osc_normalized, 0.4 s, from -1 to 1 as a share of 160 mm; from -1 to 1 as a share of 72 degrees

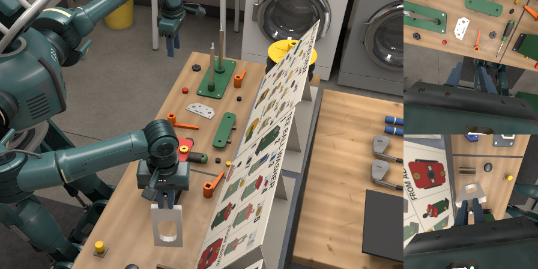R 554 -235 259, 0 0 -100, -97 -25 0, 13. L 381 313 298, 0 1 -100, 0 -100 -1, 39. Base. Camera 823 -865 1137, -20 69 -69, 96 29 1

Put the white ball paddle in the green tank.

[-0.170, 0.414, 0.342, -0.002, -0.003, 0.310, 0.99, 0.000, 0.000, 0.000, 0.000, 0.000, 0.000, 0.29, 0.000, 0.000, 0.000]
